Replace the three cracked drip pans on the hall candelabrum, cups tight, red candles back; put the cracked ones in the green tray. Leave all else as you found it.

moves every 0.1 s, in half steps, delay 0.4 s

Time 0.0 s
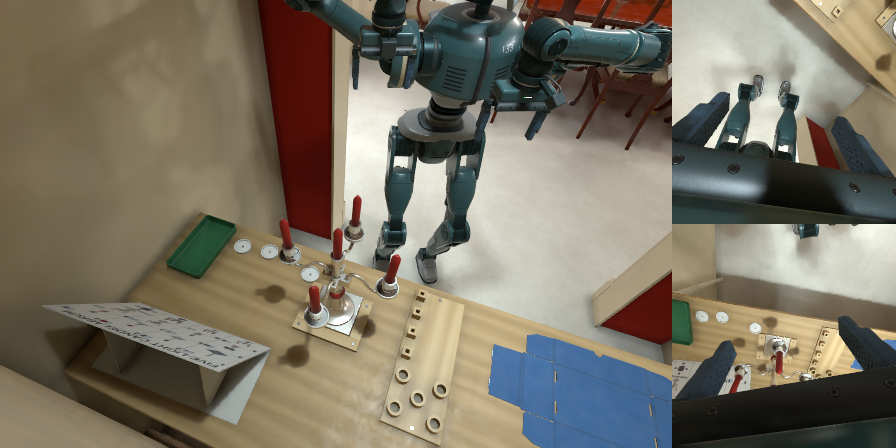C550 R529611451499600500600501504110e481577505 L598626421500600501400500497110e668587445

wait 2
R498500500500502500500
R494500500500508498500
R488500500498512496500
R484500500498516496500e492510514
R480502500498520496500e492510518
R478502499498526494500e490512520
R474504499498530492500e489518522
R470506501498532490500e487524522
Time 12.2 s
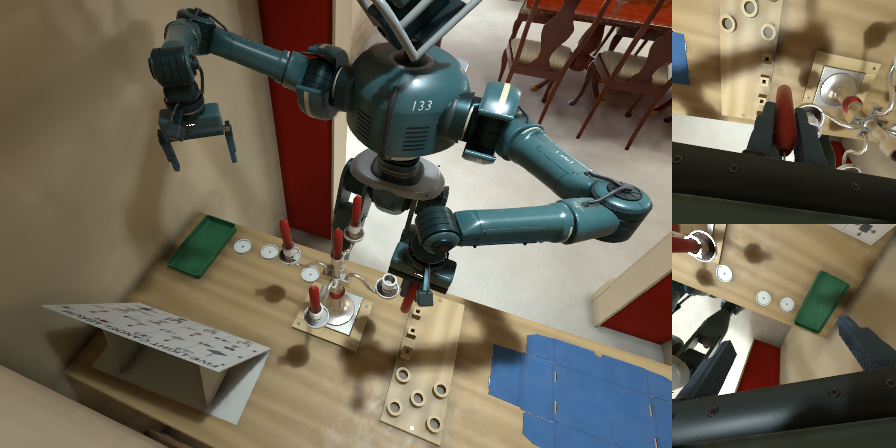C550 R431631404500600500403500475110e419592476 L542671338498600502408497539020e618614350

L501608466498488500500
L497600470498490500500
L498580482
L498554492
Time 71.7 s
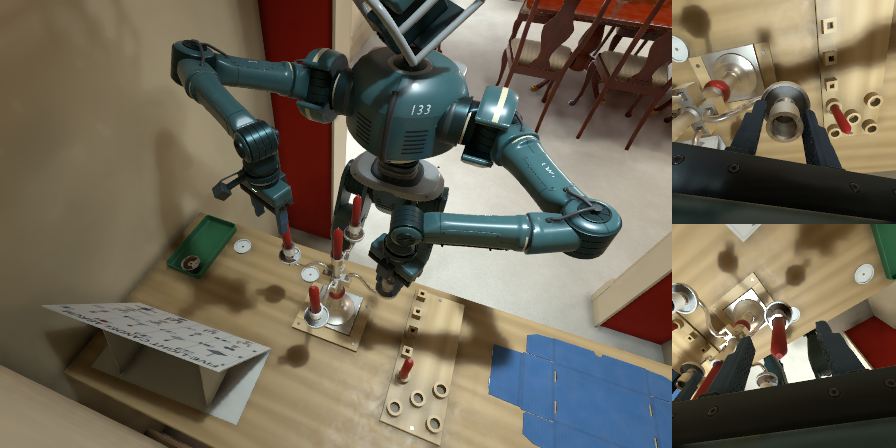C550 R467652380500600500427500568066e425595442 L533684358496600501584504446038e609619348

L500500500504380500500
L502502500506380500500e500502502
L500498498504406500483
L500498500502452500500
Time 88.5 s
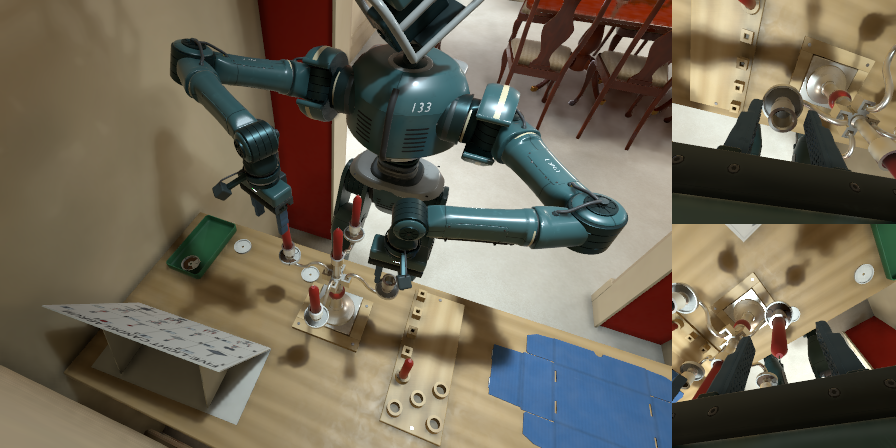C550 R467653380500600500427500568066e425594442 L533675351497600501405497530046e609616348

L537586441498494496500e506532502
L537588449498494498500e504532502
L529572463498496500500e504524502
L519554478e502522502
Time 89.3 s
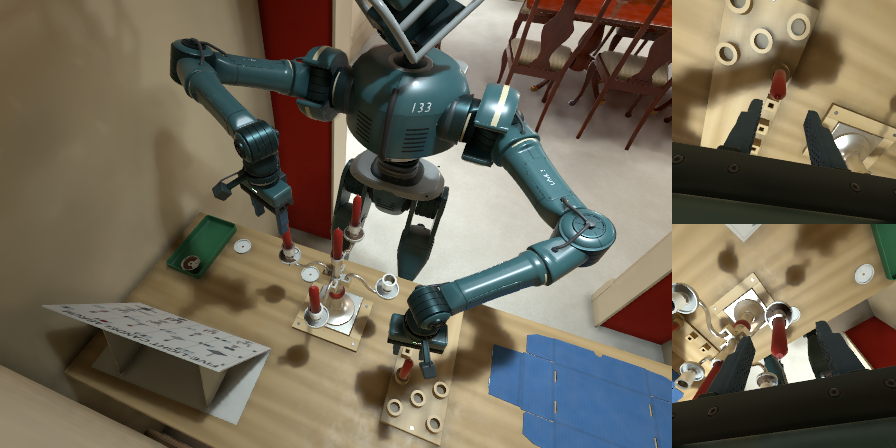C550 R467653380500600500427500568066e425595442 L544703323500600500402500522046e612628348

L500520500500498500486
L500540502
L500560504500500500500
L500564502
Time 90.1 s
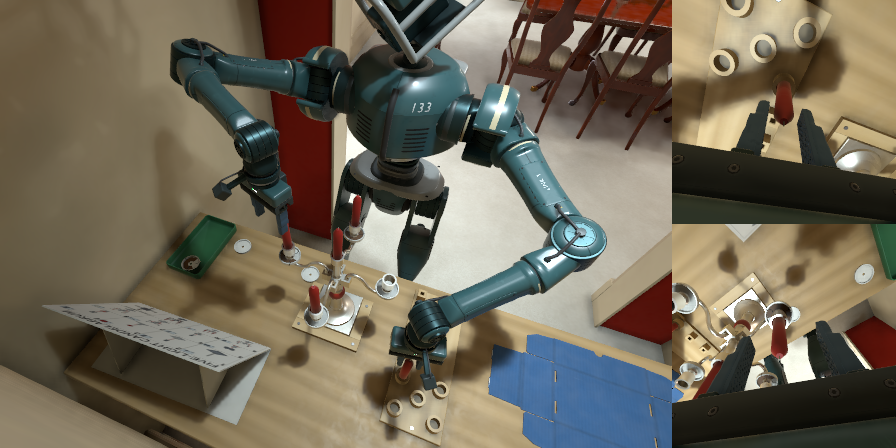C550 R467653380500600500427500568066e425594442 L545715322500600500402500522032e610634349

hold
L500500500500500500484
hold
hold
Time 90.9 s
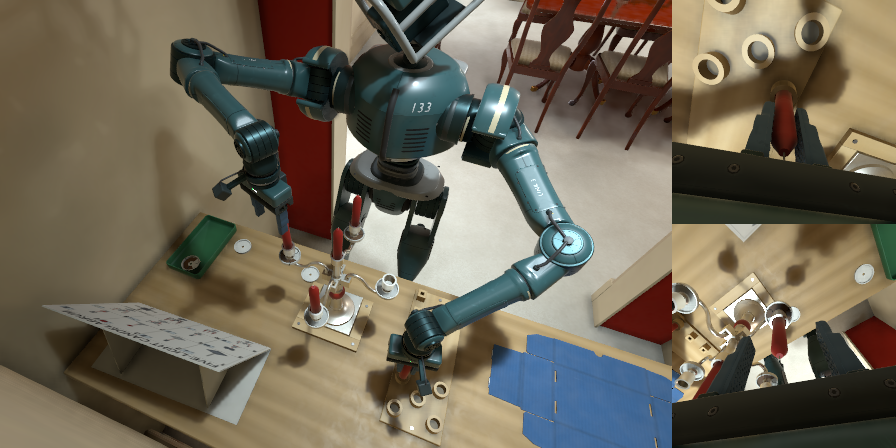C550 R467653380500600500427500568066e425594442 L545722322499600499402500522020e609636349

hold
L500484500
L500466500
L500450500500502500500
L498440502500504500500
L492418504500510500500
L488398510500516500500
L480390518502520500500
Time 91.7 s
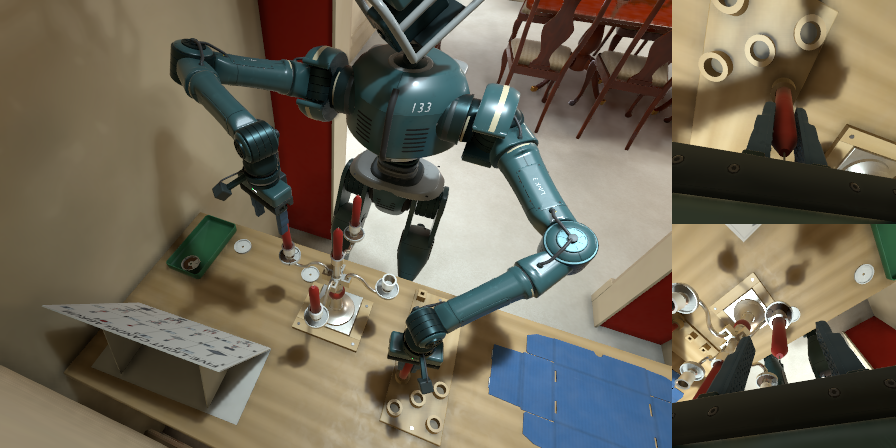C550 R467653380500600500427500568066e425594441 L545716322499600499402500522020e610634349

L473392527502524502500e496450496
L465396535502526502500e486450496
L459398543500526500500
L457404551500526500500
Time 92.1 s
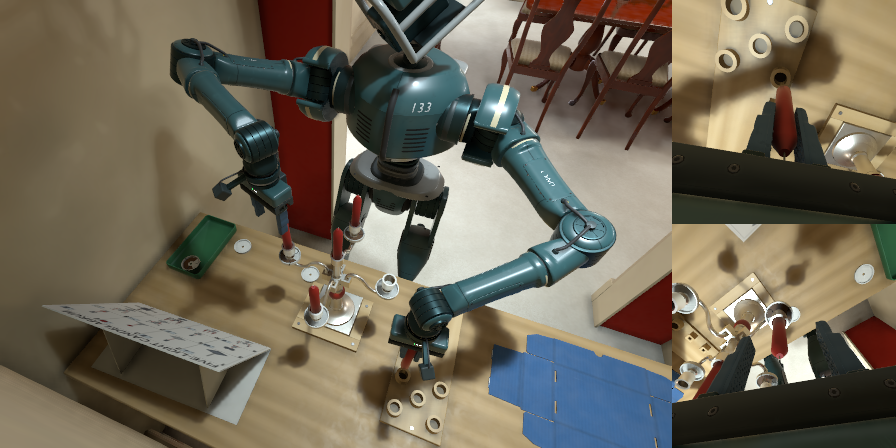C550 R467653380500600500427500568066e425594441 L542696325499600499405499532020e613625348

L459408557502528502500
L466412567502526502500
L476422575500524502500
L494446580500520502500
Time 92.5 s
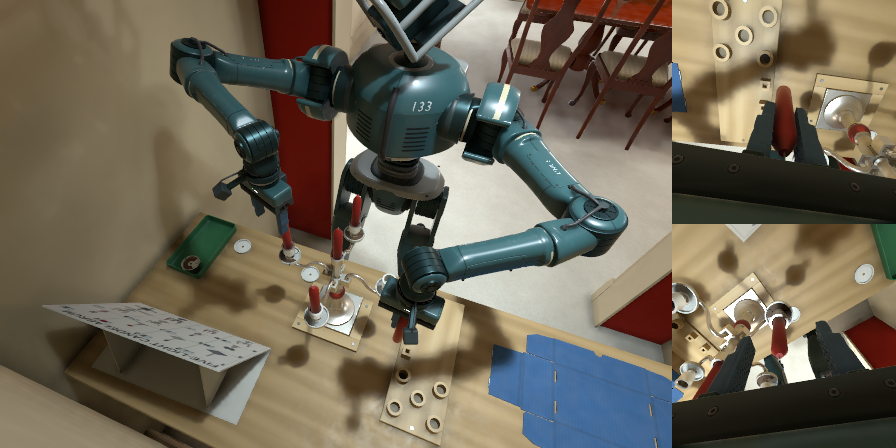C550 R467653380500600500427500568066e425594441 L534675333498600500413498549020e609615348

L512472576502514500500e512480506
L523496557502510500500
L523508539
L514510520
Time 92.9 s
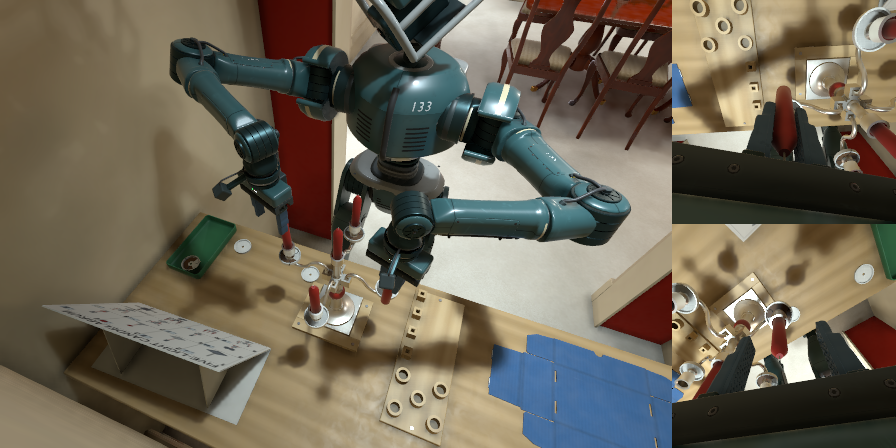C550 R466653380500600500427500568066e425594441 L530659349497600500423497564020e607608348

hold
hold
L500500500500502500500
hold
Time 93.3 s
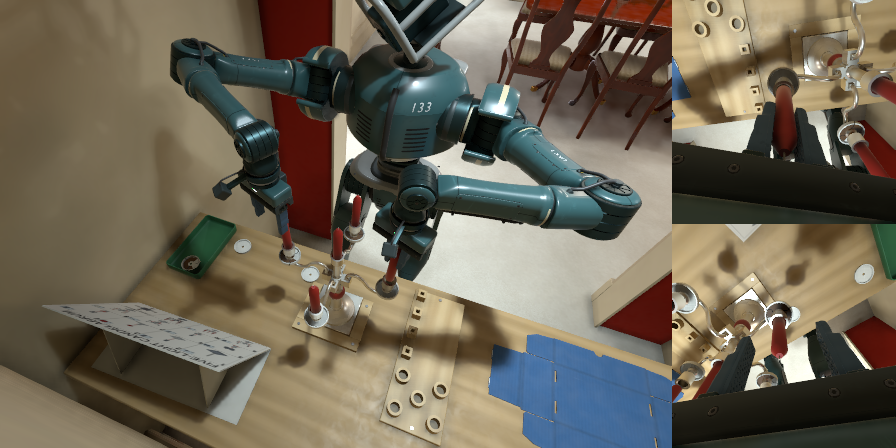C550 R467652380500600500427500568066e425594442 L534659358496600501426497568020e610608349

hold
hold
L500502500
L500506500
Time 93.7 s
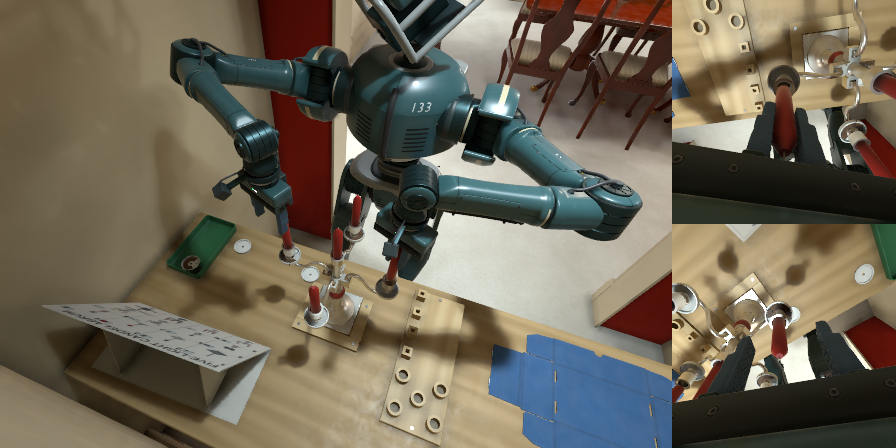C550 R467653380500600500427500568066e425594442 L534659358497600501427497568020e610608349

L500510500
L500510500
L500510500500500502500
L498510500
L498512500
L500512500
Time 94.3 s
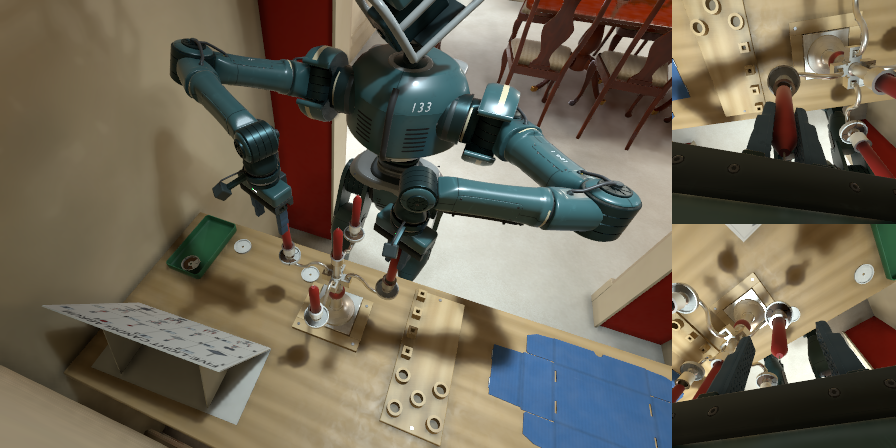C550 R467653380500600500427500568066e425594441 L534660358497600501427497568020e610609349

L500512500
L500512500
L500512500
L500510500
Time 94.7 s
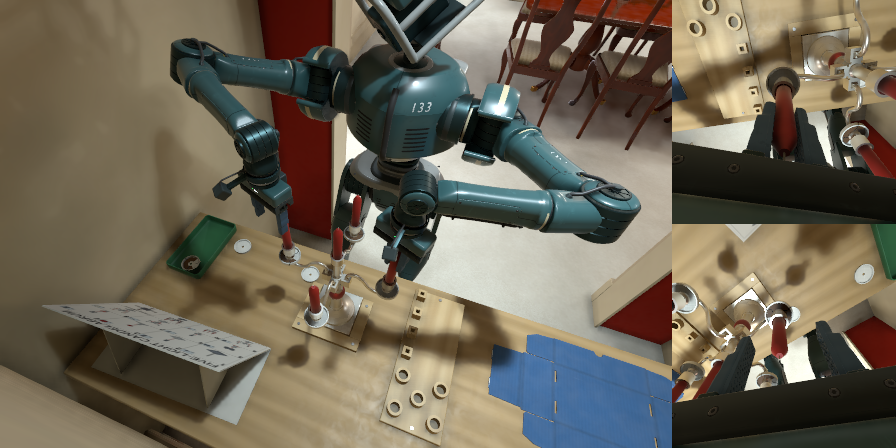C550 R467653380500600500427500568066e425594441 L533663358496600501427496568020e611610349

L500510500
L500512500
L500512502
L498510500
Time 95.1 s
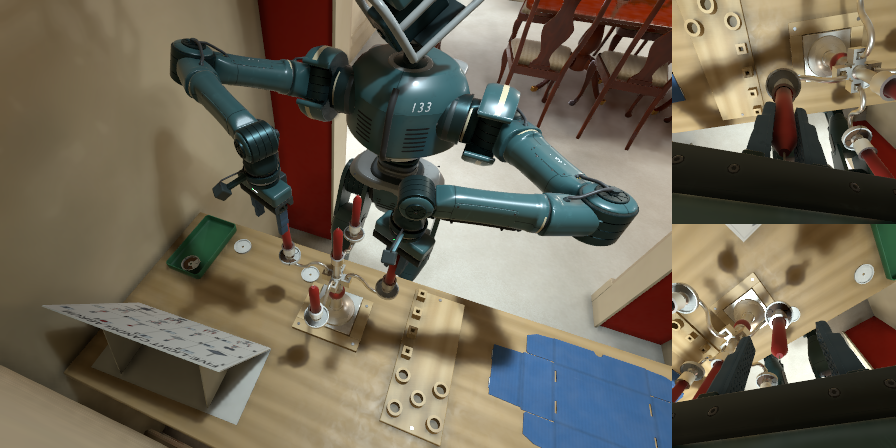C550 R467653380500600500427500568066e425594441 L534665358496600501427496568020e611611349

L498506500
hold
hold
L500500500
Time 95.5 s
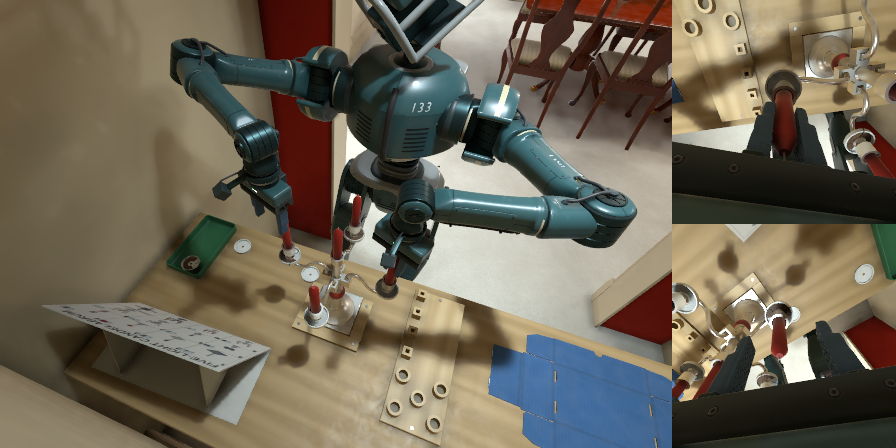C550 R467653380500600500427500568066e425594441 L534667358496600501427496568020e611612348

hold
hold
hold
L500500500500500500510
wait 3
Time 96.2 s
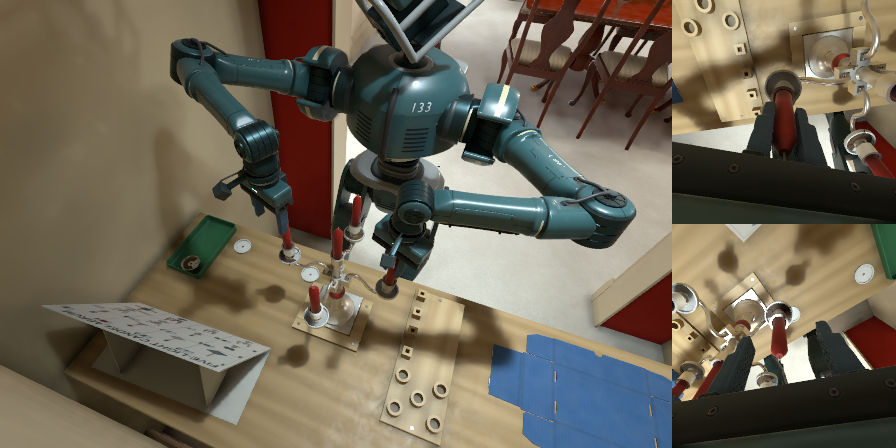C550 R467653380500600500427500568066e425594442 L533668358496600501427496568020e611612348

L500494500
L500476500
L502454500500500500516
L502434500500506500500
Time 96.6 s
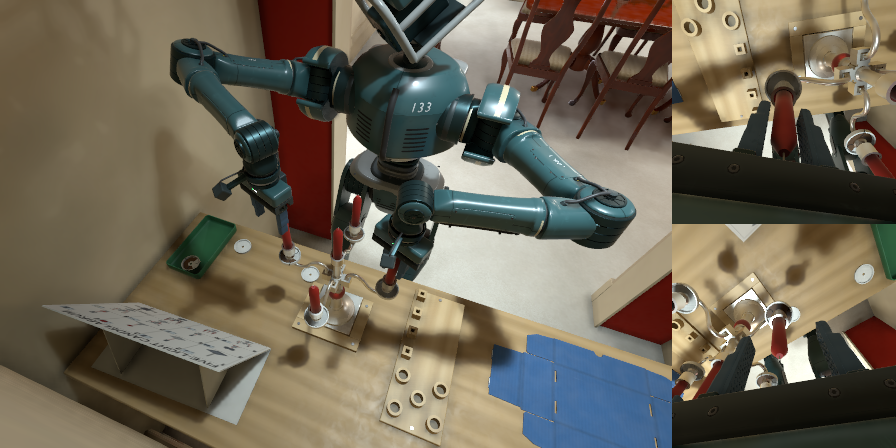C550 R467653380500600500427500568066e425594442 L533668358496600501427496568030e611612348

L506418506498514498500
L511402522498524498500
L513402544496532498500
L512420570496538498500e492454510
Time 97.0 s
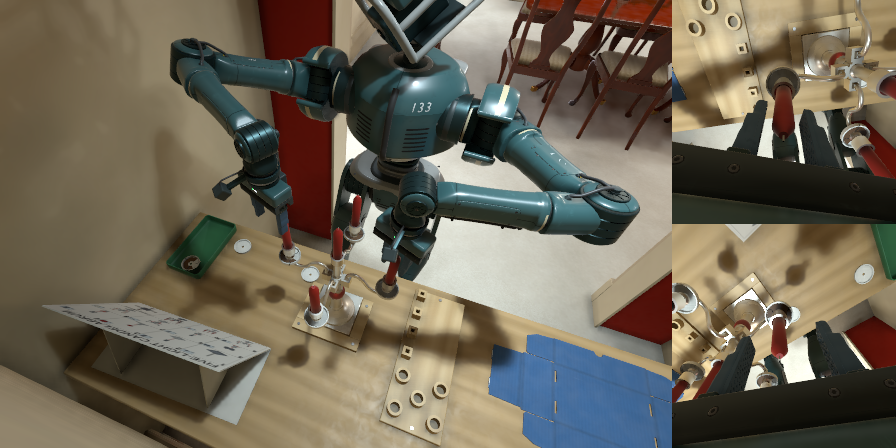C550 R467653380500600500427500568066e425594441 L534659358496600501428496569045e611609349

L502450592496540498500e476456509
L487482606498544498500e452468503
L469510609498546498500e424480498
L450528601498544498500e400486498
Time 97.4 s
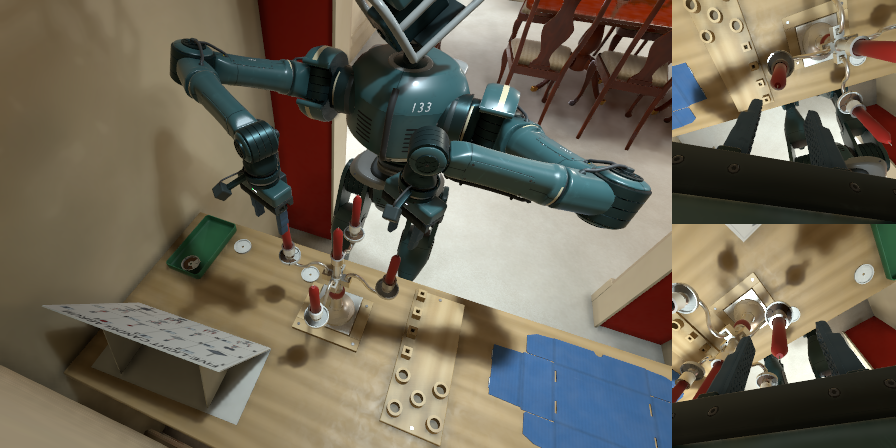C550 R467653380500600500427500568066e425594441 L536640367497600499445499583046e610600351

L434540592498542498500e384492503
L426546574498536498500
L429548556498528498500
L449544531500518500500
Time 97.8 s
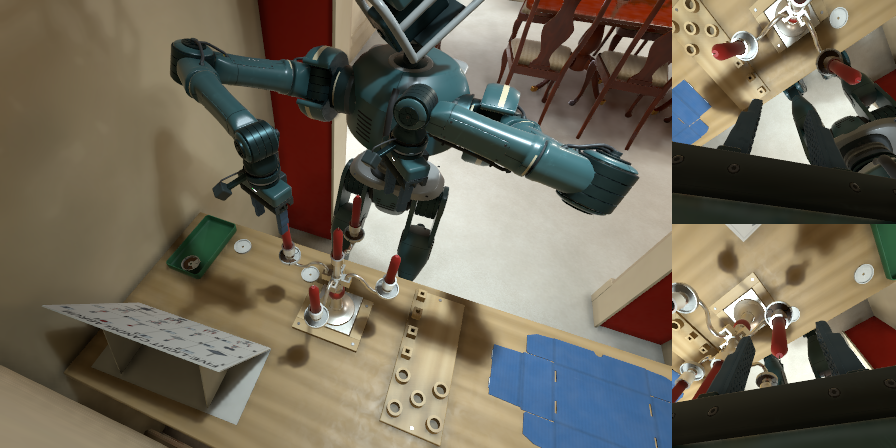C550 R467652380500600500427500568066e425594441 L531640388497600497474502596046e596594351

L470534515500510500500
L488518504
hold
hold
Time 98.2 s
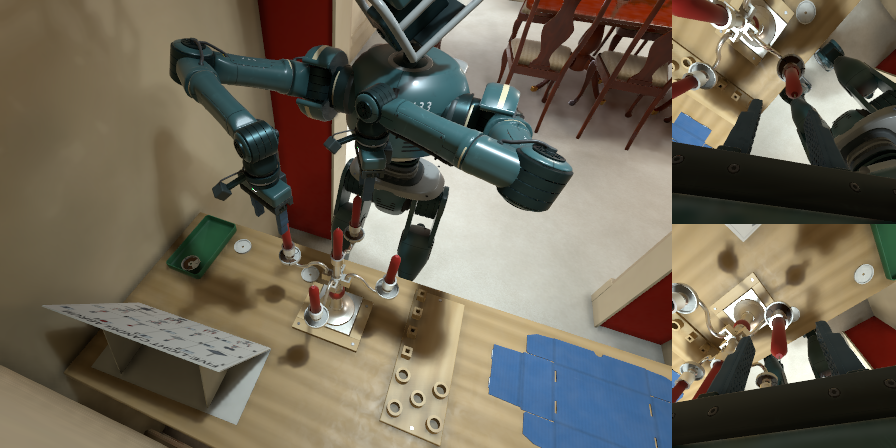C550 R466653380500600500427500568066e425594441 L517649401499600496495504600046e575596353

hold
L500520498500500500486
L500542498
L500560498
L500564498
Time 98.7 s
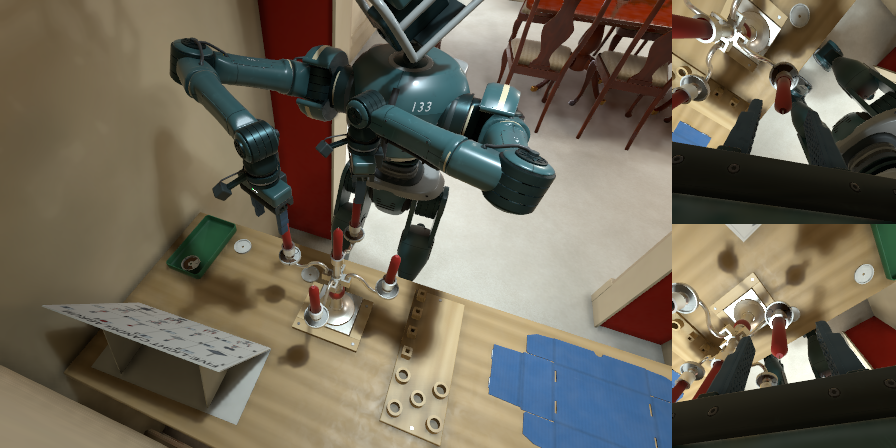C550 R467653380500600500427500568066e425594441 L516652401499600496496504600046e573597353

L500554498e496522496
L500536500
L500518500
hold
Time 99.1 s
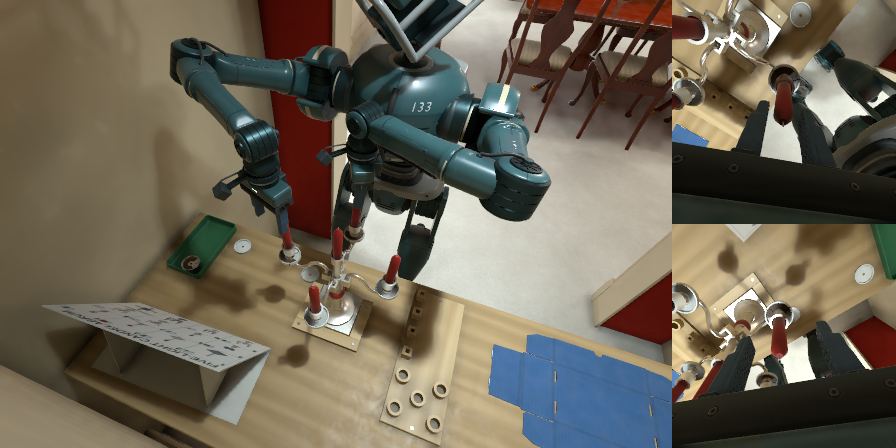C550 R467653380500600500427500568066e425594441 L516661401499600496496504600032e572603352

hold
L500498500500500500484
hold
hold
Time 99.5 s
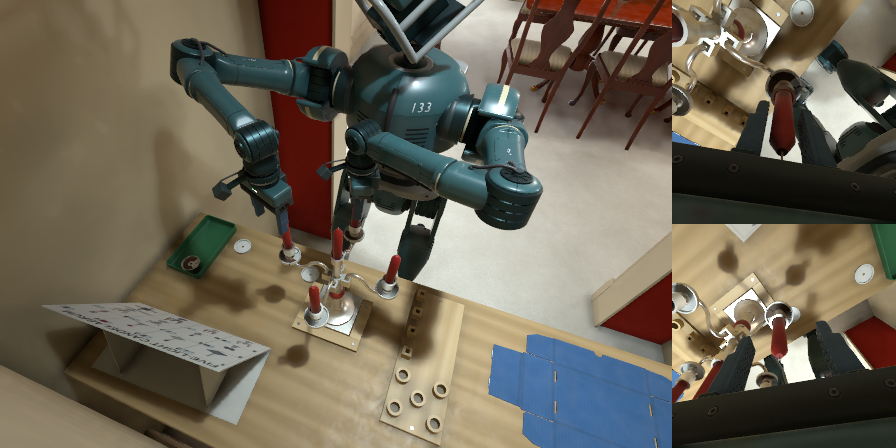C550 R467653380500600500427500568066e425594442 L516668401499600496496504600032e571605352

hold
hold
hold
L500500500500500500494
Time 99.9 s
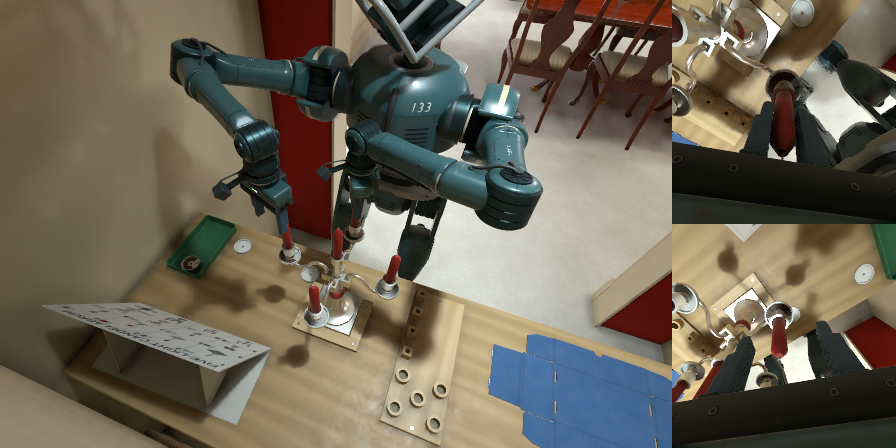C550 R467653380500600500427500568066e425594442 L516668400499600496496504600020e571605352

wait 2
L500482500
L500464500
L500448498
L502442488500498500500
L503436456500492500500
L504434422502486500500
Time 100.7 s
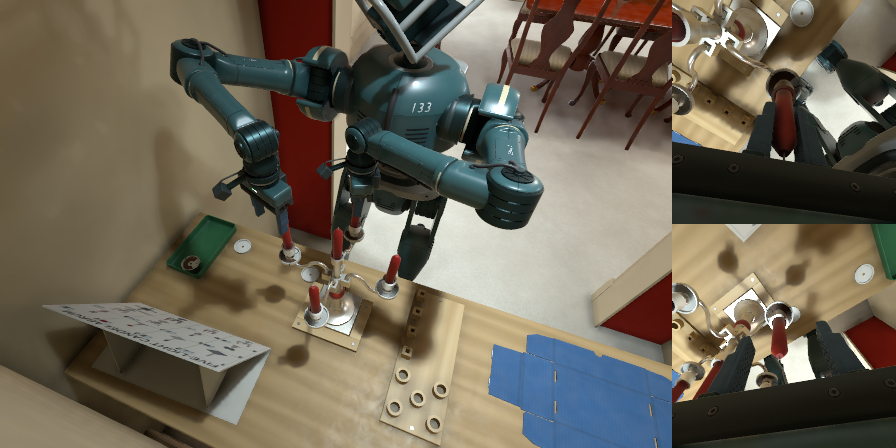C550 R467653380500600500427500568066e425594441 L516664400499600496496504600020e572603352

L508450396502482500500
L511472382500480500500e568502488
L515498376500478500500e564512488
L519516376500476500500
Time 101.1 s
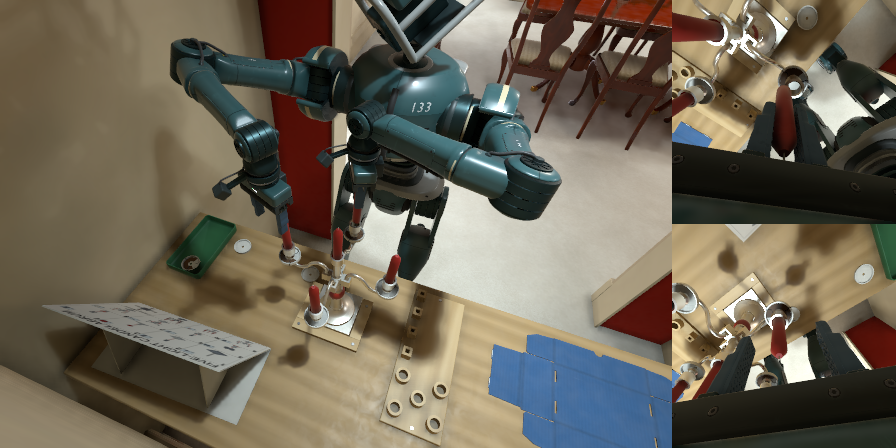C550 R467653380500600500427500568066e425594442 L516651392499600497491503600020e579598351

L523536379500474500500
L527550385500472500500
L532566395500472500500
L534576403500472500500
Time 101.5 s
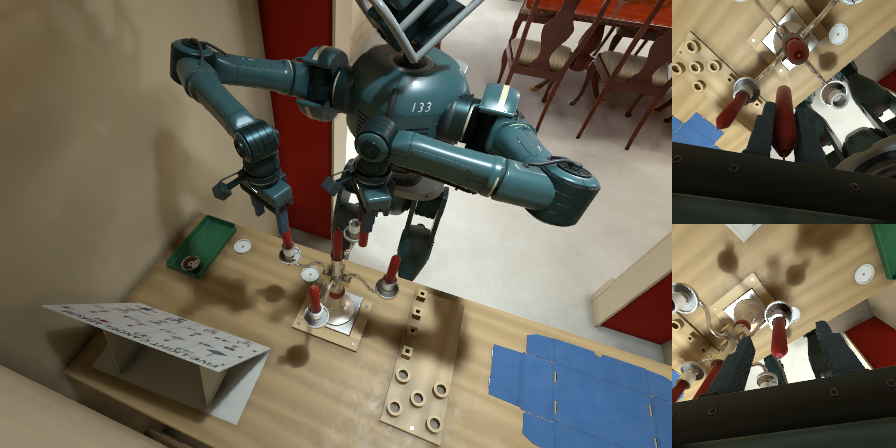C550 R467652380500600500427500568066e425594442 L519649367499600498475502597020e592601349

L538586413500472500500
L542592421500472500500
L544600433500474500500e534540501
L545604441500476500500
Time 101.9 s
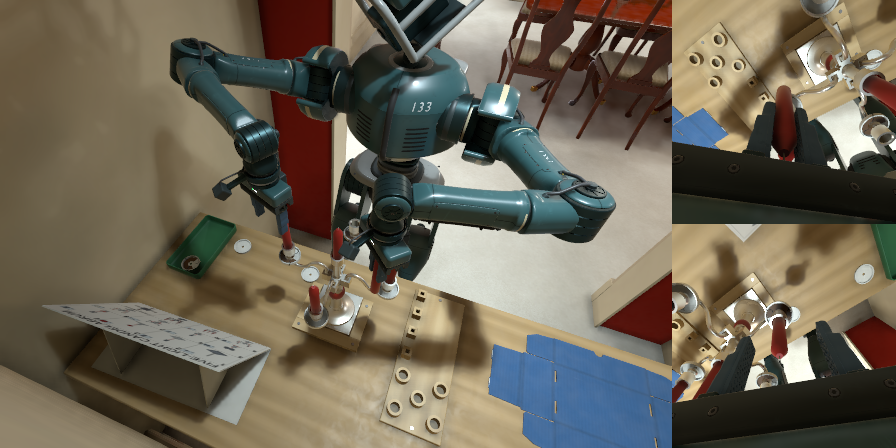C550 R467653380500600500427500568066e425594442 L525662344499600499457501590020e601610347

L547608451500476500500
L547612461500478500500
L541612473500482500500
L536608479500484500500
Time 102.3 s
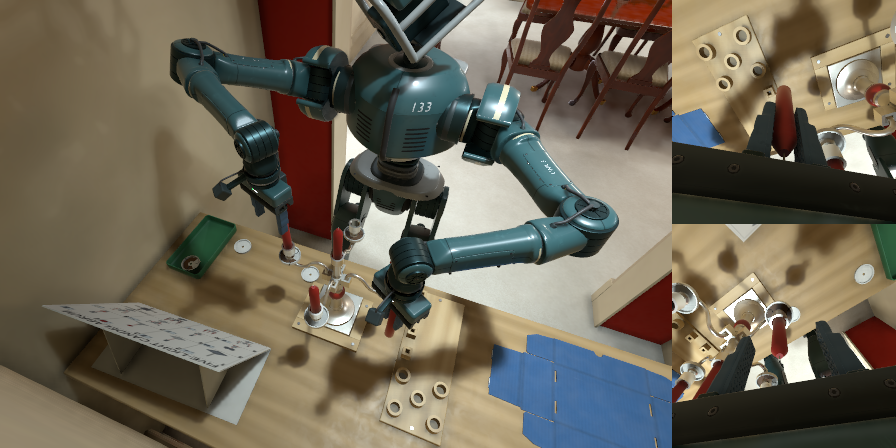C550 R467653380500600500427500568066e425594442 L534682330500600499440500580020e607619347

L524584489500488500500
L512560496500492500500
L502530498
L500510500
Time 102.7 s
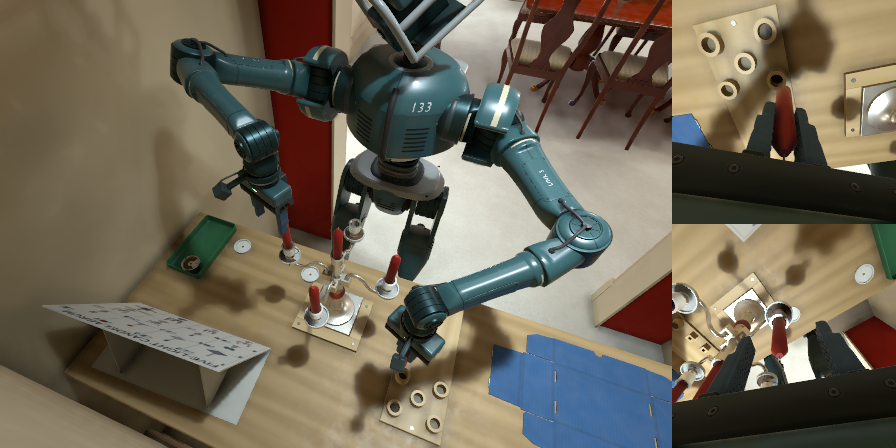C550 R467653380500600500427500568066e425594442 L543705323500600500429500571020e611629348

hold
hold
hold
L500504500
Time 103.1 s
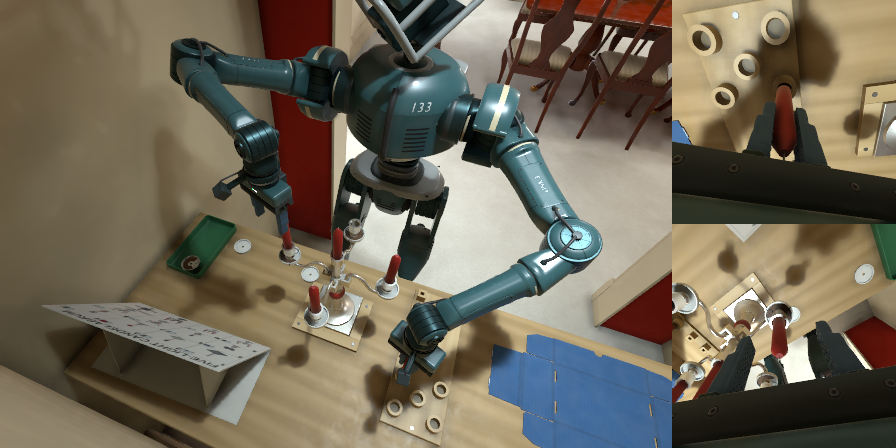C550 R467653380500600500427500568066e425594442 L545714322500600500427500568020e610633349

L500508502
L498510502
L498510502
L500510500
L502510500
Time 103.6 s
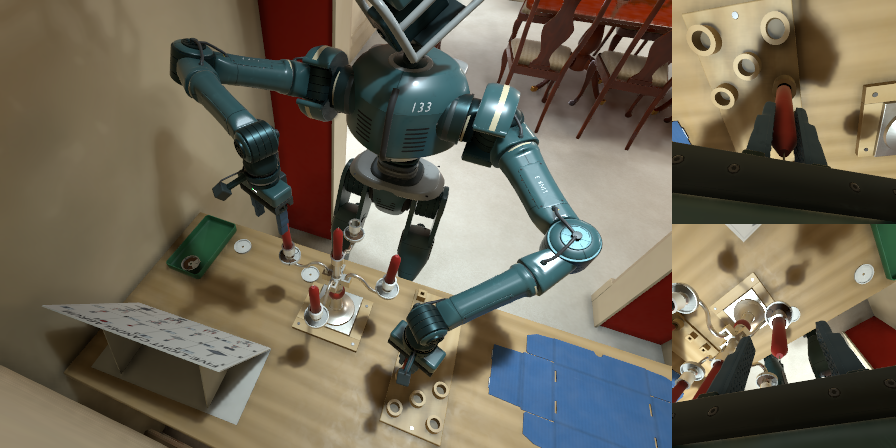C550 R467653380500600500427500568066e425594441 L545714322500600500427500568020e610634349

L500510500
L500510500
L500510500
L500510500
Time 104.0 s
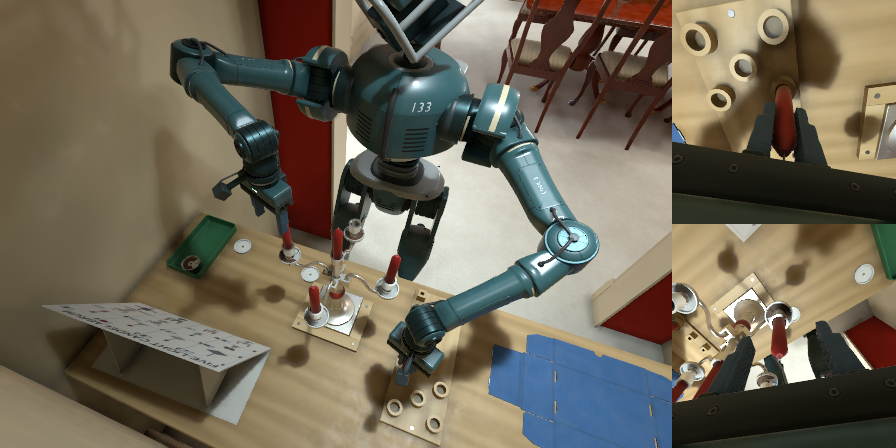C550 R467653380500600500427500568066e425594441 L544717323500600500427500568020e610635349

L500510500
L500510500
L500510500
L500510500
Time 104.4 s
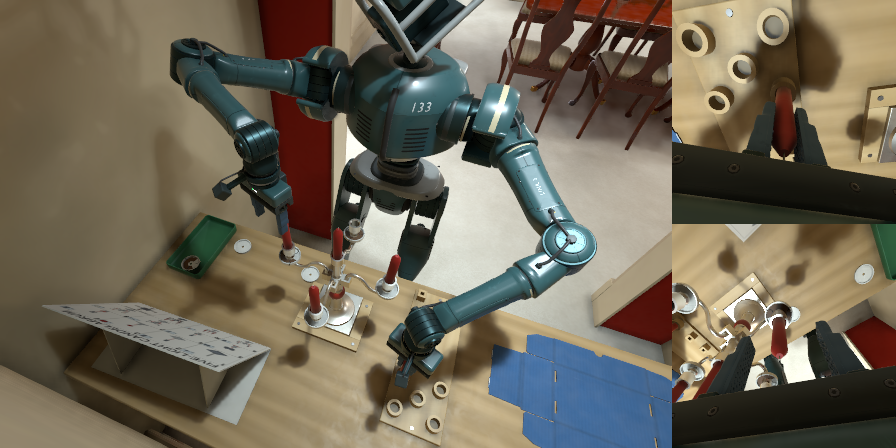C550 R467653380500600500427500568066e425594441 L544719323500600500427500568020e609636349

L500510500
L500510500
hold
L500500500
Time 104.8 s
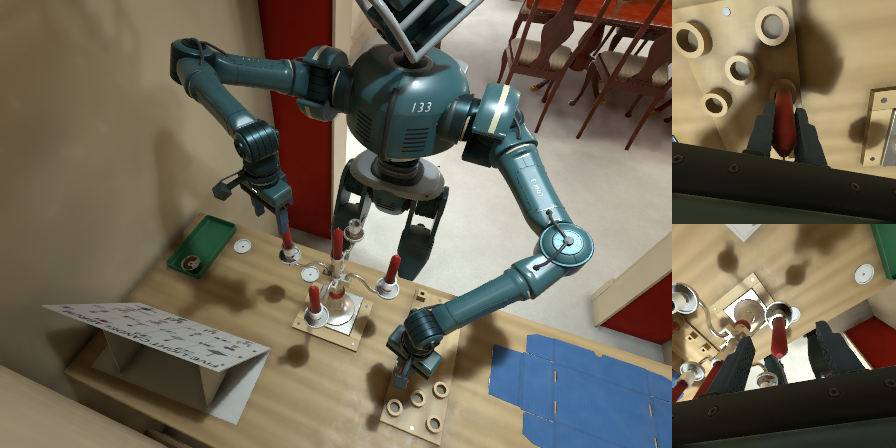C550 R467653380500600500427500568066e425594441 L544721323500600500427500568020e609637349

hold
hold
hold
hold
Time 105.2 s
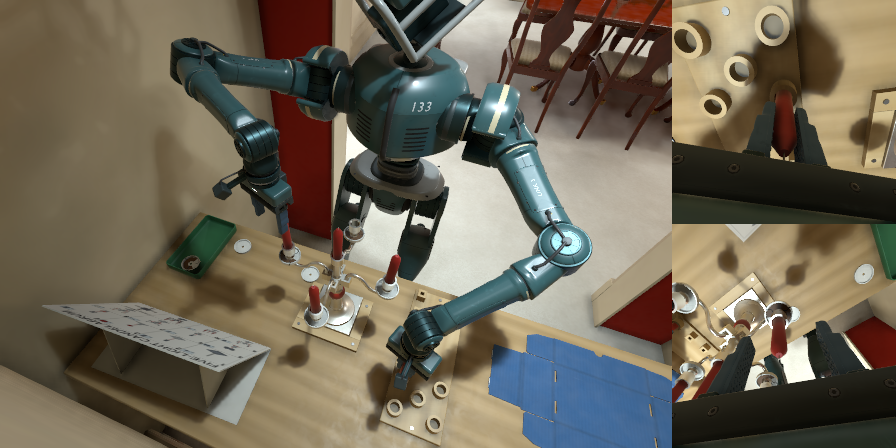C550 R467653380500600500427500568066e425594442 L545722323500600500427500568020e608637349

hold
L500500500500500500510
hold
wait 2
L500488500
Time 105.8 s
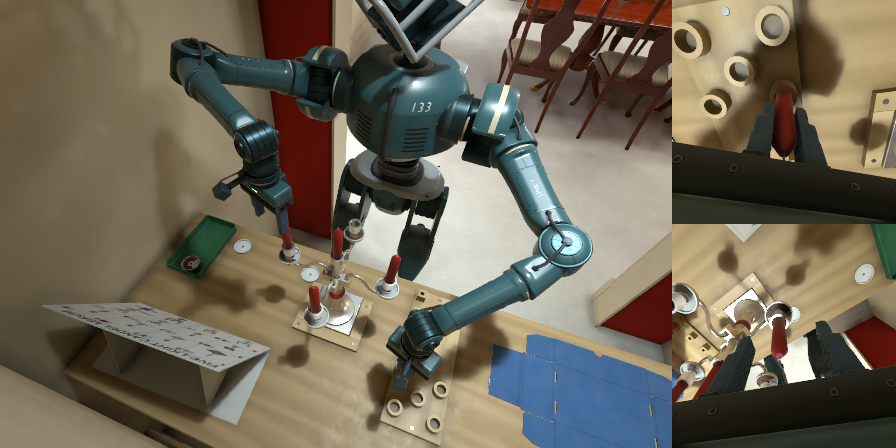C550 R467653380500600500427500568066e425594442 L545722323500600500427500568024e608637349

L500468500
L500444500500502500516
L502424502500504500500
L506404508500508500500
L510390518500514500500
